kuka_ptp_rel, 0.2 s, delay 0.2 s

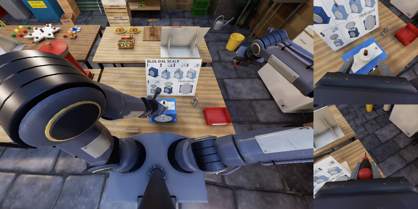R joints 77 25 81 93 -71 57 -136, 521 -466 386, 54 -31 -79, -47 -88 2, 29. L joints -76 33 -40 139 159 12 23, 338 -28 219, 48 -39 -79, -64 -77 0, 72. Torso joints 573. Base. Head 0 62. Camera 36 -2 788, 47 0 -88, 0 -100 0

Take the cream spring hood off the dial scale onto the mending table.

R: PTP_REL {A1 0.06, A2 -0.11, A3 0.10, A4 0.02, A5 0.09, A6 0.04, A7 0.00}
R: GRIP(0.0)
L: PTP_REL {A1 0.38, A2 5.32, A3 -0.61, A4 -1.94, A5 -2.56, A6 3.43, A7 4.40}
